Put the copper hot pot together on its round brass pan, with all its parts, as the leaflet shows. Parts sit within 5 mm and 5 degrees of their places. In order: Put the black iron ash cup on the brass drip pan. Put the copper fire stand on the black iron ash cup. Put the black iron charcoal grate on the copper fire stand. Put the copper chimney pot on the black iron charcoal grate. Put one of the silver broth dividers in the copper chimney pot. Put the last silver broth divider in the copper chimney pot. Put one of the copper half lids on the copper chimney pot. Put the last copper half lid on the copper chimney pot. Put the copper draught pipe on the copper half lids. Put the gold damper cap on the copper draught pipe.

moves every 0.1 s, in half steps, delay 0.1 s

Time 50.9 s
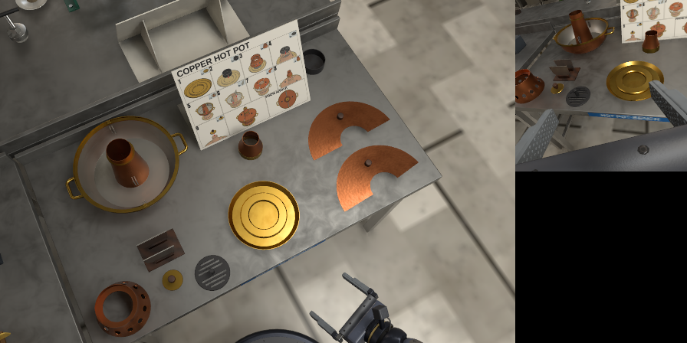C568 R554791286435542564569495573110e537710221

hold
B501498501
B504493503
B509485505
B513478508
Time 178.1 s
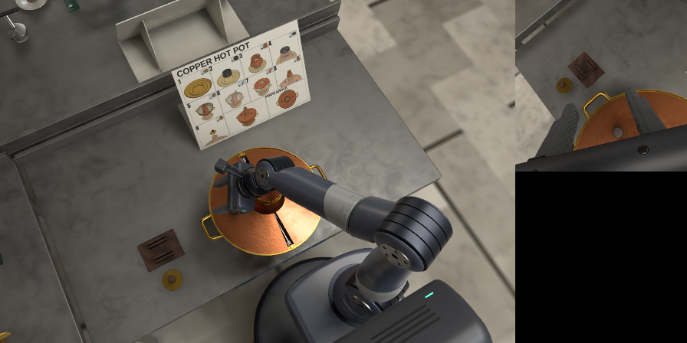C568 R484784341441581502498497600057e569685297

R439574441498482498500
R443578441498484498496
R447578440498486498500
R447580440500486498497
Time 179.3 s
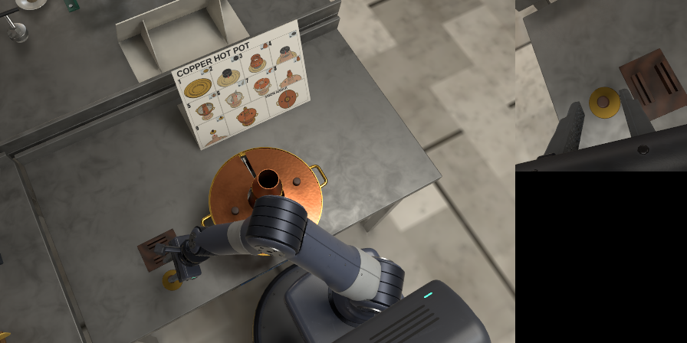C568 R451835306450585484469499595044e518711305

R510522498500500498500
R506510499
R502502500
hold
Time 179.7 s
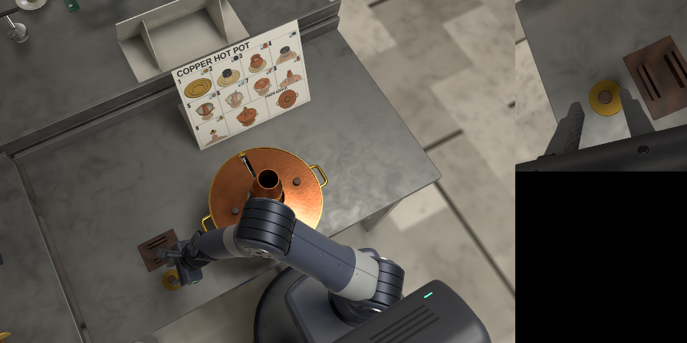C568 R452842305452586484469500595044e514715305

hold
R500504500
R496512499
R489528496
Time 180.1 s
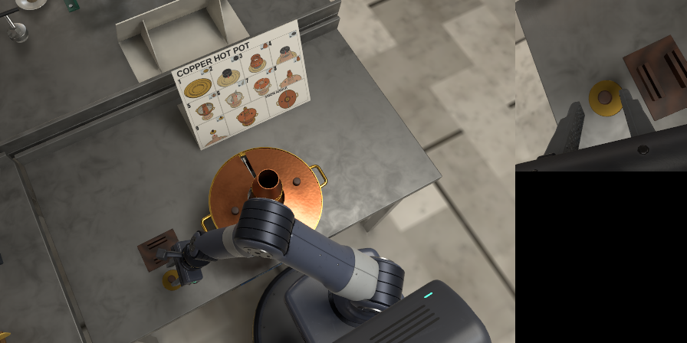C568 R452843305452586484469500595044e513716306

R485540494
R489544496
R494542499
R498538500
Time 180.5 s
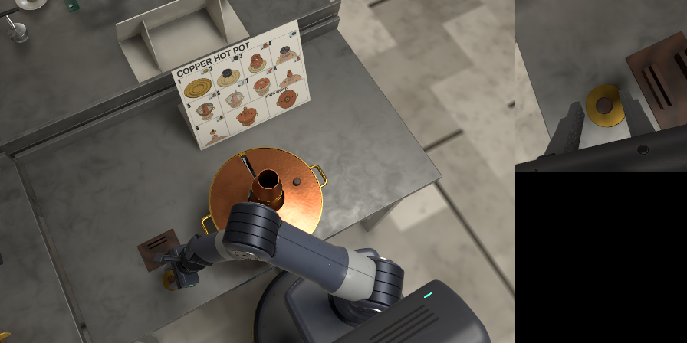C568 R449853304452586484469500595044e507724306

R500532500
R502520500
R502510500
R502502500
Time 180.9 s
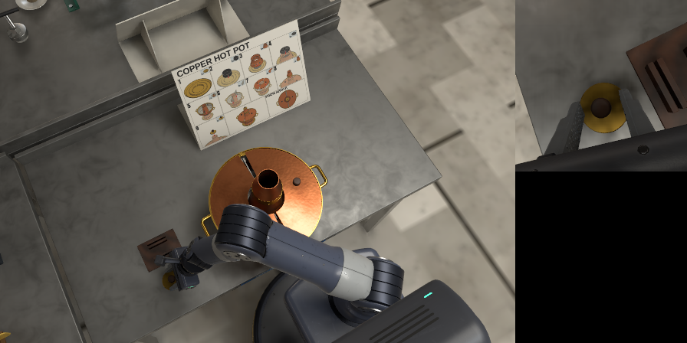C568 R449858304452586484469500595044e504728307

hold
hold
R502498500500500500460
R502498500500500500460
R502498500500500500460
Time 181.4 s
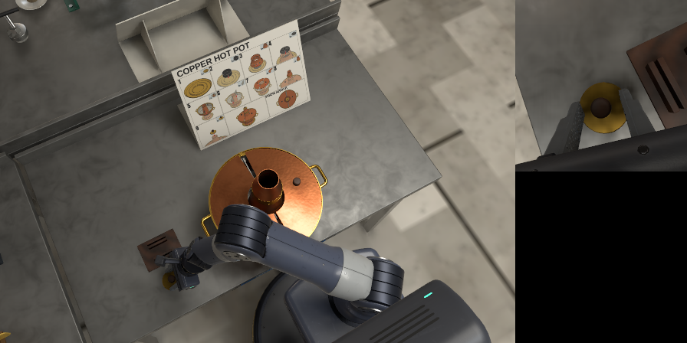C568 R449858304452586484469500595037e504728307

hold
hold
hold
hold
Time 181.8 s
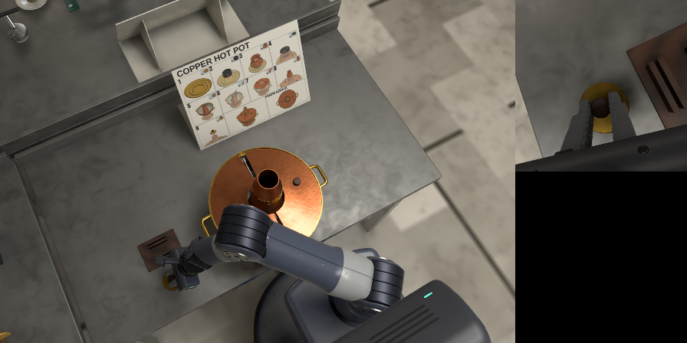C568 R449858304452586484469500595020e504728307

hold
R502496500
R502492500
R502480498
R501466494
R502448488500498502500
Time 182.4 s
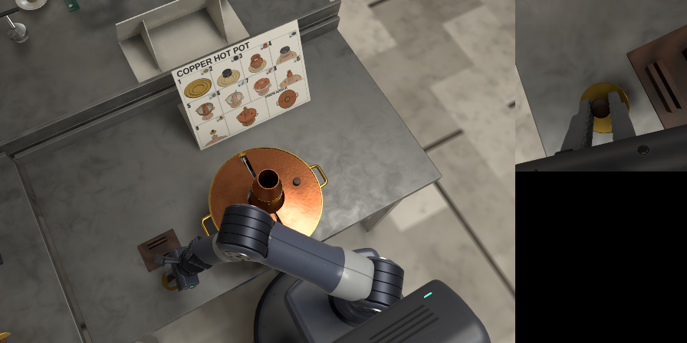C568 R449855304452586484469500595020e505726306

R504430485
R511416494
R521410505
R534410521500504500500
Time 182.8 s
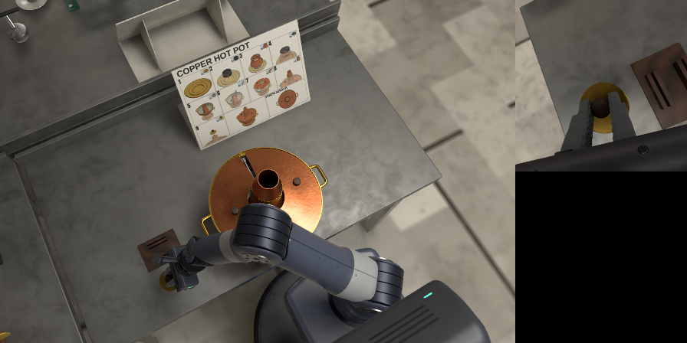C568 R451837302451586484469500595020e517711303

R544412533500506500500
R550418542498508498500
R554420546498510498500
R557420547500512498500
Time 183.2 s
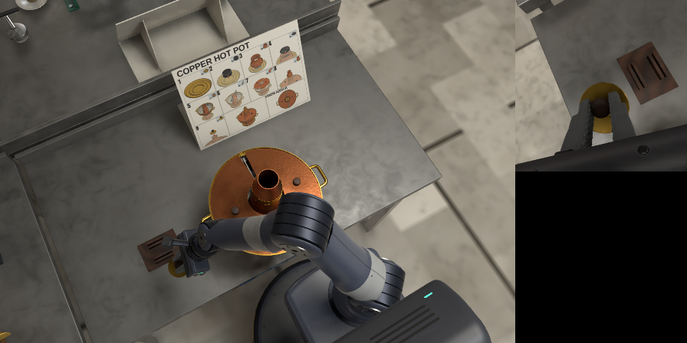C568 R461818311451586486474501597020e535698304

R557420549500512500500
R557422549500514500500
R555424550500514498500
R557420549500514498500
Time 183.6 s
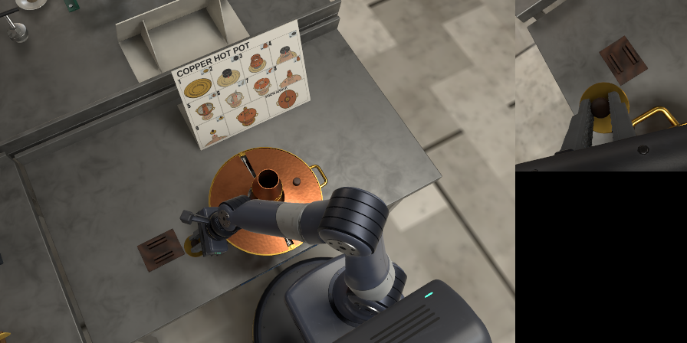C568 R474801321450586491484501599020e554689301

R557420547500516500500
R557422547500518500500
R557420549500518500500
R557420549500518500500
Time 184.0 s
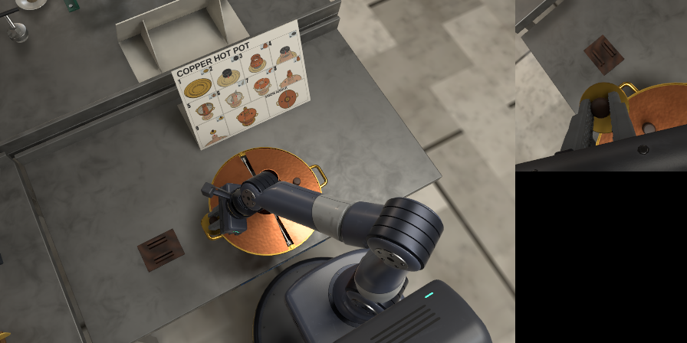C568 R487784332449586497497501600020e572685293

R559422549500520500500
R561428549500522500500
R561440547502522500500
R561458549502522500500
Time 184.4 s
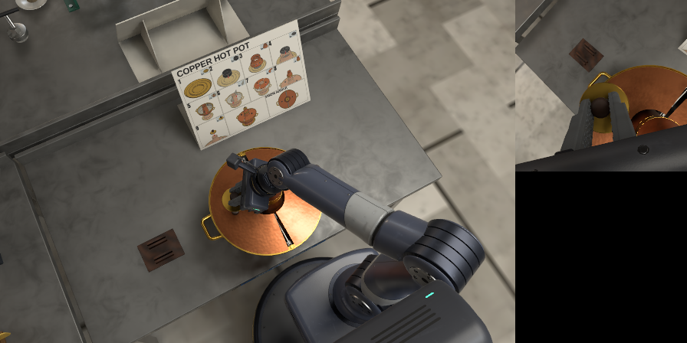C568 R500769342450586506513501599020e584685283

R561478549500522500500
R559502547500520500500
R556518543500518500500
R542522533500516498500
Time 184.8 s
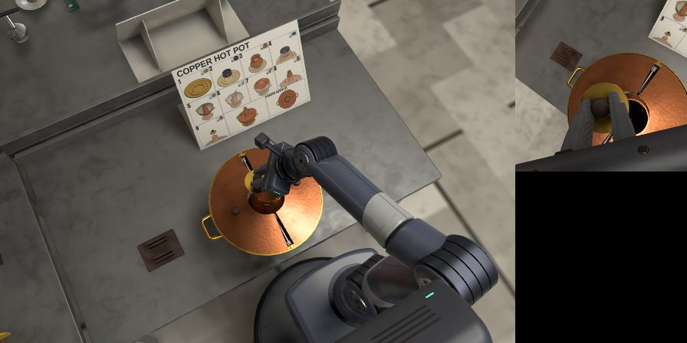C568 R512767350451586513526501597020e586685280

R530520523500512498500
R518514513500506500500
R507506507
R503502504
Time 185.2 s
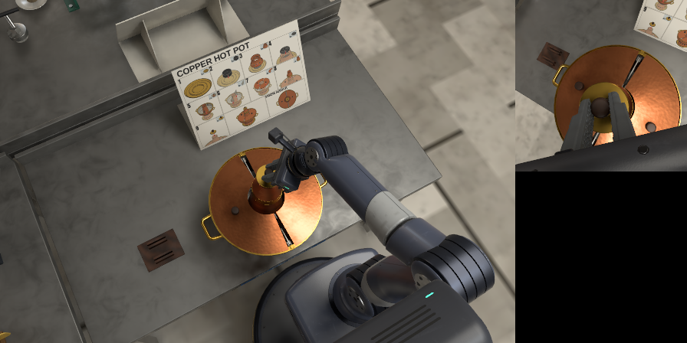C568 R518771355452586516533501594020e584685280

hold
hold
hold
R500500500500502500500
R500504500
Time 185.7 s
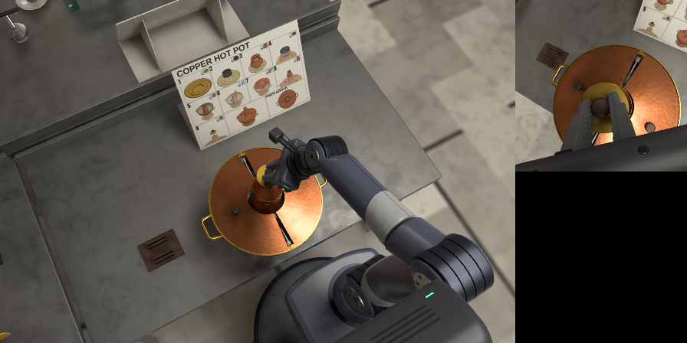C568 R518771355452586517534500594020e584685280

R502506500
R502508500
R502508500
R502510500
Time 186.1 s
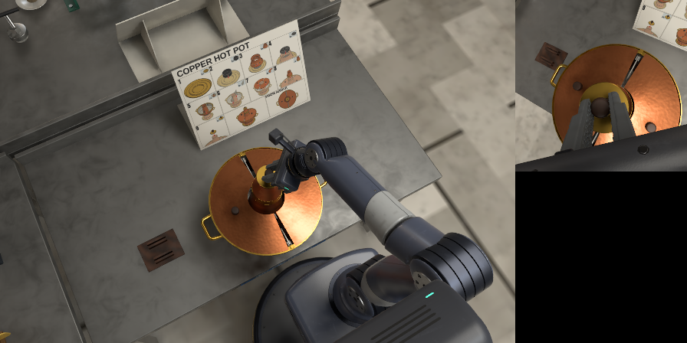C568 R518773355453586517534501594020e584685281

R502510500
R500508500
R500506500
R502506500
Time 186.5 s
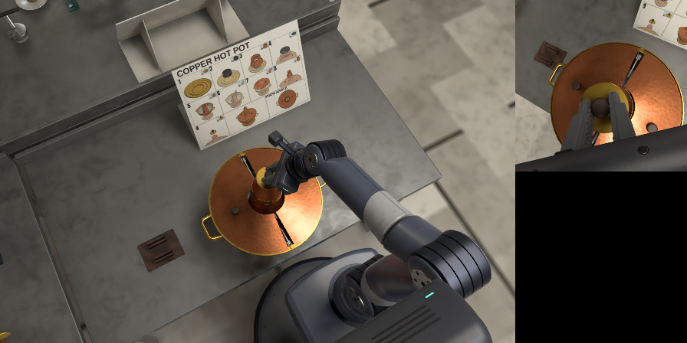C568 R518775355453586517534500594020e583685281

R502506500
hold
hold
hold
R500498502500500502517
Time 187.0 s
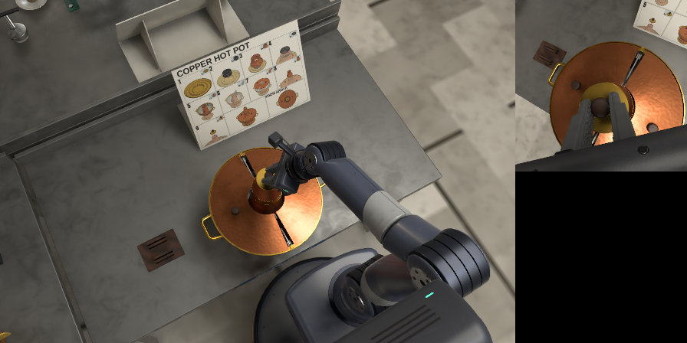C568 R518776355453586517534500594020e583685282

hold
R502500500
hold
hold
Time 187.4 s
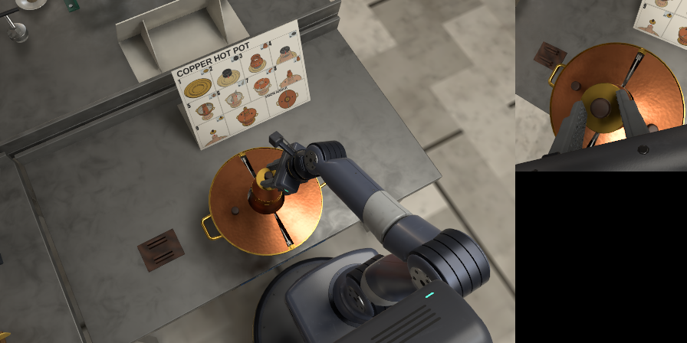C568 R518776355452586517534501594037e583685282

hold
R500496500
R502492500
R502480502
R507466503500502500507
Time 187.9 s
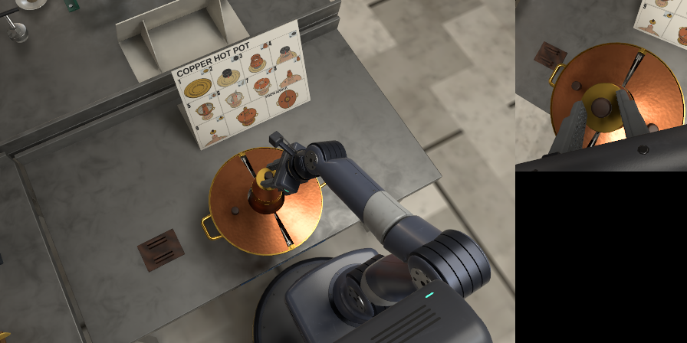C568 R518775355452586517534501594037e583685281

R515454508500504500500
R529446515500508500516
R547446527500512500500
R561450534500516498517
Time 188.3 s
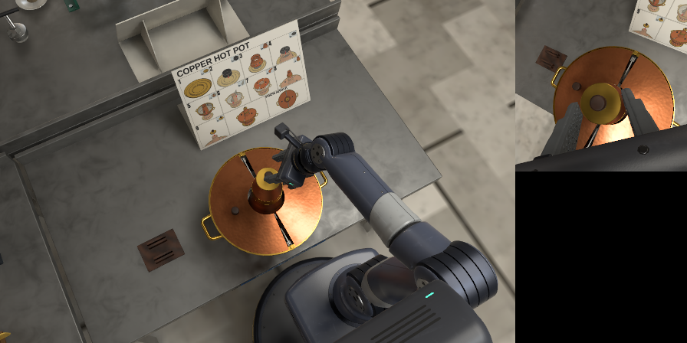C568 R521766357452586519537501593053e586685276

R567452537500518498500
R569456537500518500513
R560464532500516500500
R545474527500512500500
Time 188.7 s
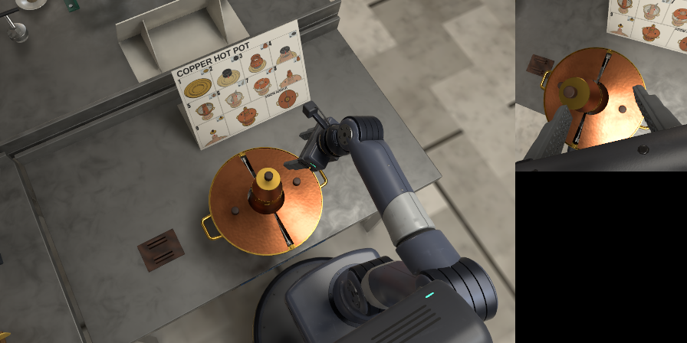C568 R537754365455586525550501587079e584686271

R527484518500508500500
R514494510
R505498503
R502500502
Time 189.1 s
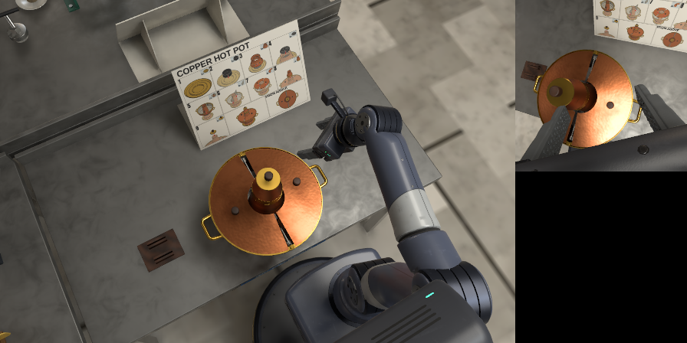C568 R542751368457586527554501584079e583686271

hold
hold
hold
hold
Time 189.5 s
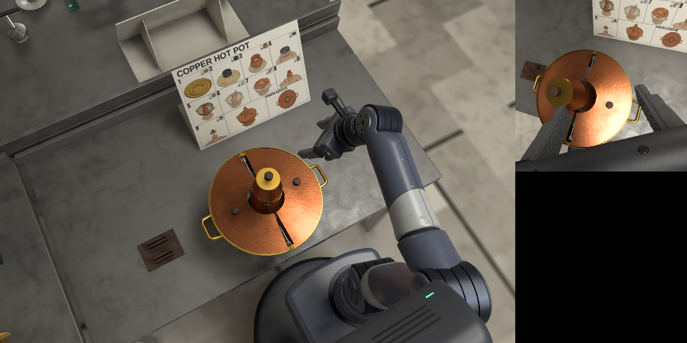C568 R542751368457586527554501584079e583686271

hold
hold
hold
hold
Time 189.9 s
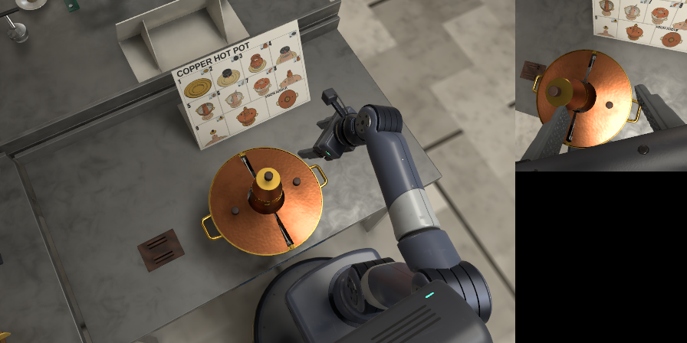C568 R542751368457586527554501584079e583686271

done
